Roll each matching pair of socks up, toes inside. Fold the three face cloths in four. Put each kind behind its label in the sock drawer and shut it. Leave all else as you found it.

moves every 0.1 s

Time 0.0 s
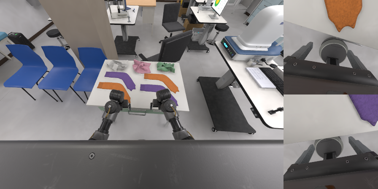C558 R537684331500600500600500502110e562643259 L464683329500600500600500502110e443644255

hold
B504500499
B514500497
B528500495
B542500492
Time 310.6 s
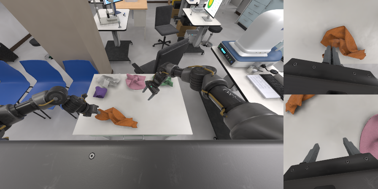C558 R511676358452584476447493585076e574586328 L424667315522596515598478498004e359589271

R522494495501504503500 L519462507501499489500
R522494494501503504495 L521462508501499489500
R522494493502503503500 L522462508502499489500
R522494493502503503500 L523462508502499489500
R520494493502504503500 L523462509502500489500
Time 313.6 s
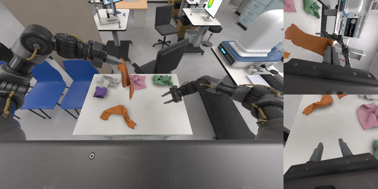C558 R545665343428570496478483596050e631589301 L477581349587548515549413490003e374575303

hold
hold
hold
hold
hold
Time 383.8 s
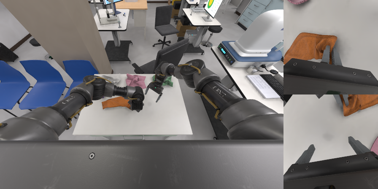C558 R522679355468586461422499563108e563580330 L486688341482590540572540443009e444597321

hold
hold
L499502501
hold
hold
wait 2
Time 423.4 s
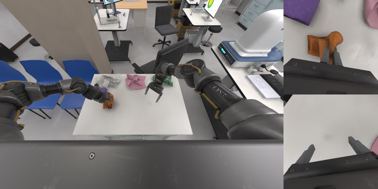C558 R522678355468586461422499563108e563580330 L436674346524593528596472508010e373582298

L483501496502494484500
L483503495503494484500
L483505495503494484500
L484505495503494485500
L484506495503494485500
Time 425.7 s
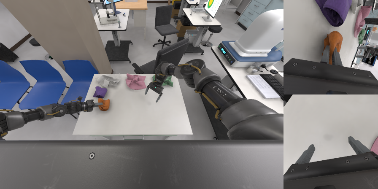C558 R522678355468586461422499563108e563580330 L418683341562564545565426517010e359590270

L496503498e500498502
hold
hold
hold
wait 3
L502499501500500500510
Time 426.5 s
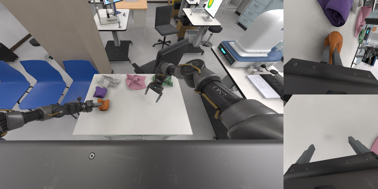C558 R522678355468586461422499563108e563580330 L417684340562564545564425517010e359590270

L504497501500500500520
L505494501
L504492501499500500514
L503490501
L501489500
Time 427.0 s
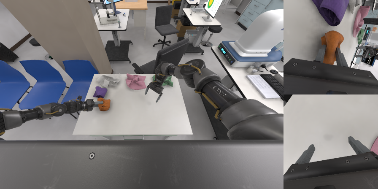C558 R522678355468586461422499563108e563580330 L418680341562564545564426518032e358588270

L499489497
L497489496
L495490495
L493490495501500500503
L491490493
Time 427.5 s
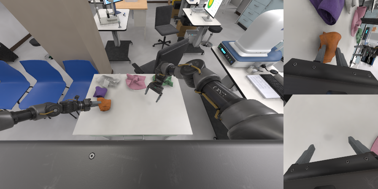C558 R522678355468586461422499563108e563580330 L416675339562564545564426517035e355584267

L489490492
L490491493
L491493494
hold
hold
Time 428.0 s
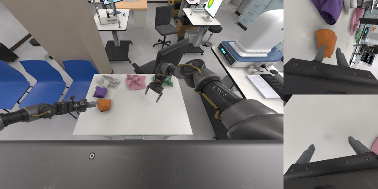C558 R522678355468586461422499563108e563580330 L412672336562564545564425517035e353580264

hold
hold
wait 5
R499497501501501500500 L502495500499502502500
R497495503502502499496 L504489499499506504500
R496491506503503499500 L507481499500510507500
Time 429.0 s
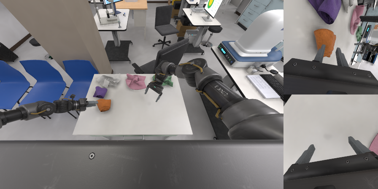C558 R522677355468587463424499564108e564579330 L413669336562567542568428514035e352579264

R494490507503504499492 L510478498500513509503
R494489508504505499500 L511476499500515510500
R494489507504505498496 L510477499499516510500
R494489508504505498500 L510479499499516510500
R494490508504505499496 L510481499499515510500
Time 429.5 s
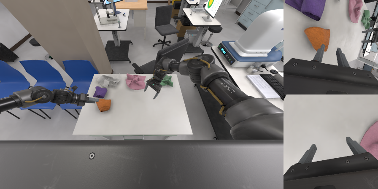C558 R519672359468590471428497570096e568575332 L417659335559576528579439498038e352572269

R496491509504505499500 L511483499499515510500
R496491509504505499496 L511484499500515510500
R496492508504505498500 L511487499500516510503e509490525
R497493508504505498497 L511489500501516510500
R498493508504505499500 L511490502502516509500
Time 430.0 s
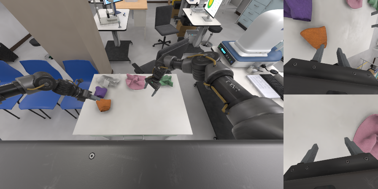C558 R517668363468593481435493576085e571572332 L423651335549586513585455473041e355567279

R498494509503505499496 L512491502503516508500
R499495509503505499500 L512492503503516507500
R498495509503505499497 L512493504504516507500
R499495508503505499500 L512493505504516507500
R499495508503504498496 L513493506504516507503
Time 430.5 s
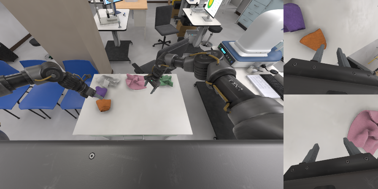C558 R516665368468594489442490581074e573571333 L429648337541591506579468448041e361565289

R499495509503504498500 L513494507504516507500
R498495509503504499496 L513495508504516507500
R499496509503505499500 L512495508504516507500
R499496509504505499497 L513495508504516507500
R499496509504505499500 L512496508504516507500
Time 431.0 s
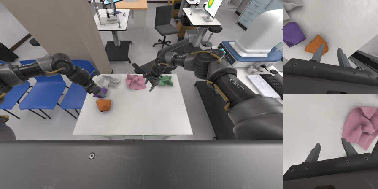C558 R515663372470595497448486584067e573569333 L435645341531595502564481426044e369563300

R499496508503504499497 L512498508504516507500
R499497508503504498500 L512499508504516506500
R498497508503505498497 L512499509504517506500e520493519
R498497508503506498500 L512500509505517504500e517492516
R498497508503506498497 L513500509505517503503e515495513
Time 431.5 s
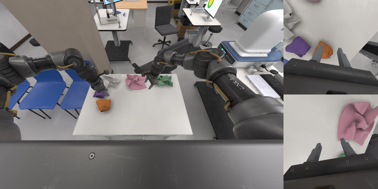C558 R514662376473596504455484588058e572568333 L441645345522598502542492409044e378560310

R498497508503506497500 L513500508505517502500e514499511
R497497508503506497497 L513499509505517502500e513498510
R498497509503506497500 L512500509505517502500e512497509
R498498508503506498497 L512500509505518501500e513497510
R498497509503506498500 L513499510505518501500
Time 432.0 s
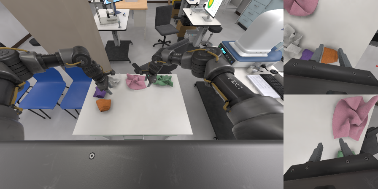C558 R513660380477597511463481591052e569568333 L447645349520598504516500401047e385558315

R498499507503505497497 L512500510505517502500
R497498507503505497500 L512500510505517502500
R497498507503506497500 L511500510505516502500
R498498506503505498500 L510500508504513501500
R498499504502504499500 L507500506504510501500
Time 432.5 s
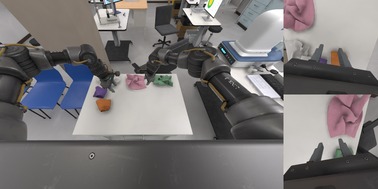C558 R512659384483597518471478593049e565567333 L453645355519598506487509401047e391557319

R500500502 L504499503502506500500
R500500501
hold
hold
R500501500 L500501500
R500505500e499504500 L500505500e501504500
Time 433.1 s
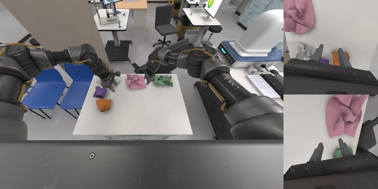C558 R512659385483597518472477593049e565567333 L453644355519598507483510402047e391557320

R500513499e499512500 L500513500e501512500
R500521499e498519500 L500522500e501520500
R500524500e498522500 L500525500e501523500
R500523501e498521500 L500523500e500521500
R500520500e500520500 L500519500e500519500
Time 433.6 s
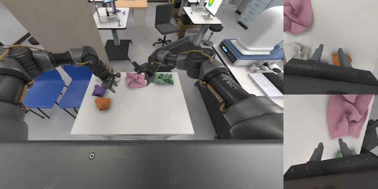C558 R512662384483597518472478593049e564569333 L453647355519598507483510402047e392559320

R500517500e500518500 L500517499e500518500
R500513499e501515501 L500513499e500516500
R500507500e502510501 L500507499e499510500
hold
hold
